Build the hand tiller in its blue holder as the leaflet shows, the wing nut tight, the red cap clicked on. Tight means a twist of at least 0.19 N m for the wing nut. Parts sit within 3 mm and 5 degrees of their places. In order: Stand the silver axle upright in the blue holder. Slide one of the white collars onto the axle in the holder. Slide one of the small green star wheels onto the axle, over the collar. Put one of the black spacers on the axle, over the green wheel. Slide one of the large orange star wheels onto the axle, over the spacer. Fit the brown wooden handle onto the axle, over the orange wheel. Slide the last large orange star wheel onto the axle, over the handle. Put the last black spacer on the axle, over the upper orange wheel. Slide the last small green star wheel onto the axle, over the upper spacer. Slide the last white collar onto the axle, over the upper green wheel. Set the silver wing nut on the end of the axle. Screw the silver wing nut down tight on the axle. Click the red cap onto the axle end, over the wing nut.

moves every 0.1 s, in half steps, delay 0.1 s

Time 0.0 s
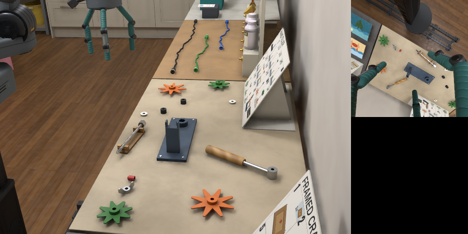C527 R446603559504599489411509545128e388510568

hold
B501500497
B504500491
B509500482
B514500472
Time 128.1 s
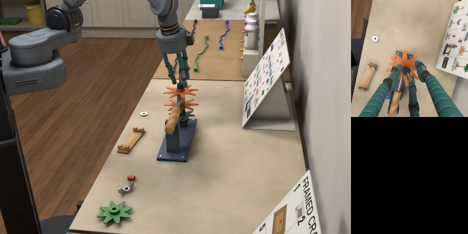C527 R498647613517597519563474573044e440544618

R493470453502516492500
R489486433502520492500
R487502411503522490500
R485510401503520490500
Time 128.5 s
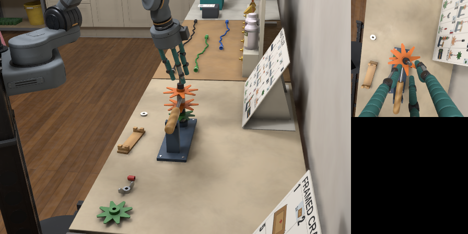C527 R497641604525595518570470565044e434541615

R479518400501522489500
R473520403501524489500
R464526410502526488500
R459530412502526488500
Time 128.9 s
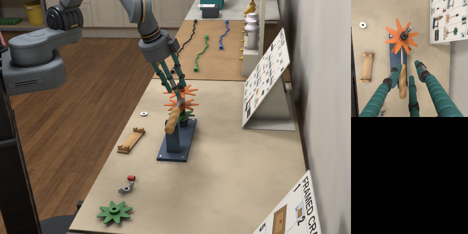C527 R492644583535593515577463552044e431543604

R454532412502526488500
R454532412502528488500
R454532412500528487500
R453532414500528487500
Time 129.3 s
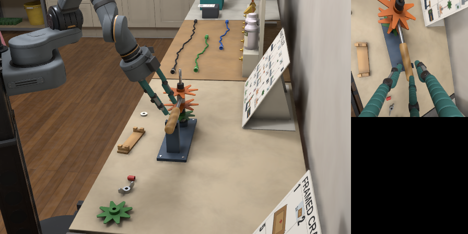C527 R483651564546588509582454535044e424547593

R455532414502528488500
R454534412502528488500
R454534412502528488500
R454532412502530488500
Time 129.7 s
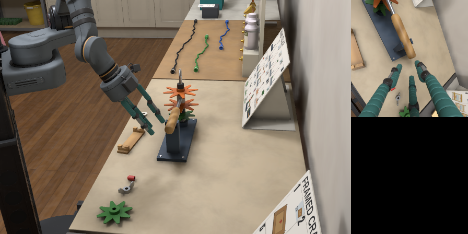C527 R474658545555583500582446517044e417554582

R454530412500530487500e472534442
R454532412500528487500
R454532412502528488500e471538444
R453532414502528488500e470544445
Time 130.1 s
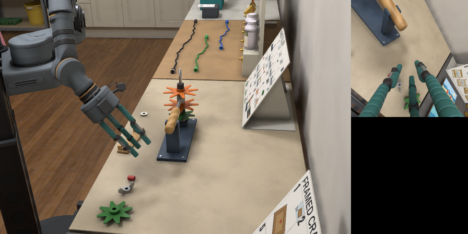C527 R464665525562578489578438499044e410562570

R453532414500528487500e469546447
R454532412500528487500e469550452
R455530414502528488500e470554459
R459528421502526488500e473546465
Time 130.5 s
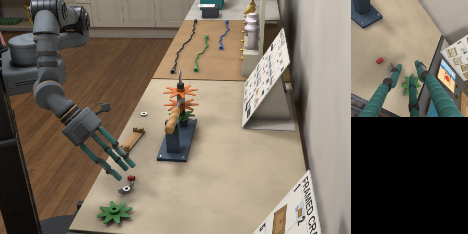C527 R454672507566572478570431482044e404572558

R470520443500520491500e481536476
R480514462500514496500
R492506482
hold
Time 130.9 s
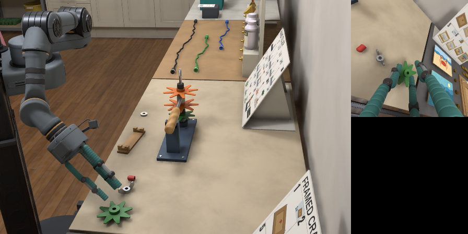C527 R447677493567568469561426471044e400581552

hold
hold
hold
hold
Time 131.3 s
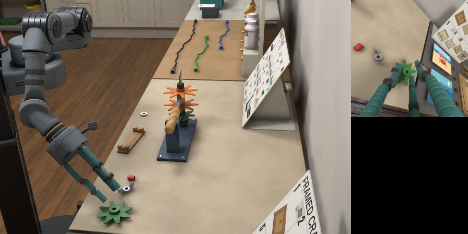C527 R447677493567568468561426471044e400581552

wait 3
R503506495
R504512488
R508522481
R511530479
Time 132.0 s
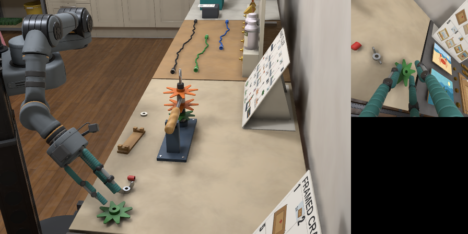C527 R447679491566568468561426471044e400582551

R508532481
R505528487498502499500
R503520495
R500512500
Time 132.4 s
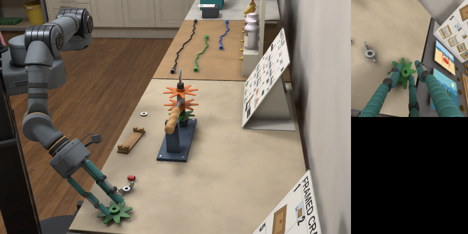C527 R449686488567567468561426471044e401589547

hold
R500504500500500500500
hold
R500504500500500500487
hold
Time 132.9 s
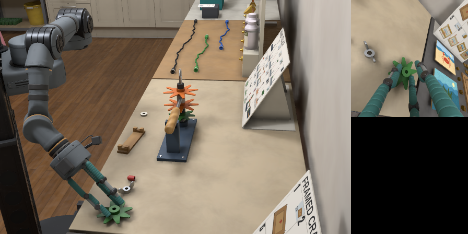C527 R449686488567567468560426471044e401590547

hold
hold
hold
hold
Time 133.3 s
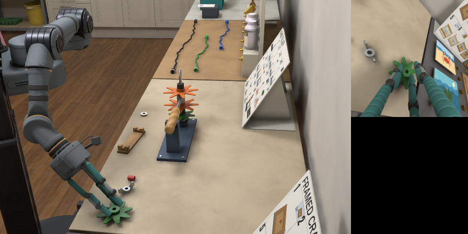C527 R449686488567567468560426471036e401591547

hold
R500500500502500501505
hold
R500500500500500500500
hold
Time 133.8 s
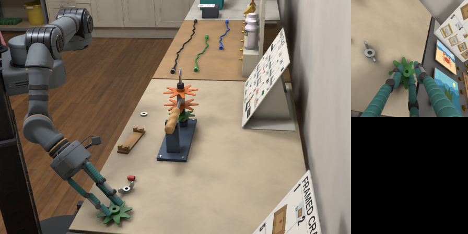C527 R449686488567567468561426471036e401590547

hold
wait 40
R500490500
R502478501
R508462511500496500500
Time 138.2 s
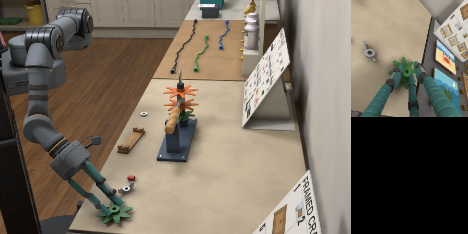C527 R449686488567567468561426471036e401590547

R514448525500492500500
R523442546500486500500
R533442565500482500500
R539444575501478498500
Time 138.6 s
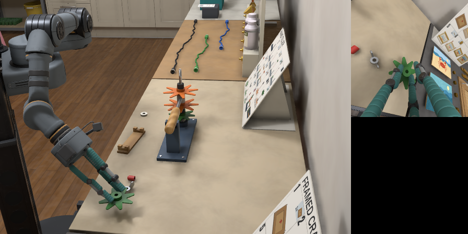C527 R451676493568567471562426474036e402580551

R540446581503476499500
R540446581503476499500
R540444581501476498500
R542444582501476498500
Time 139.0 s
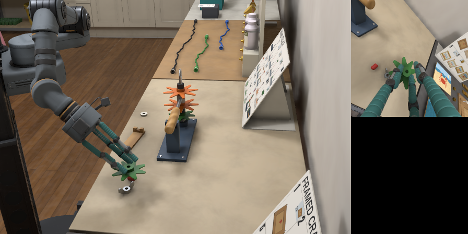C527 R460664510572567482565426484036e405569560

R542444582501476498500
R540446581502476501500
R540444581502476501500
R542444582501474498500
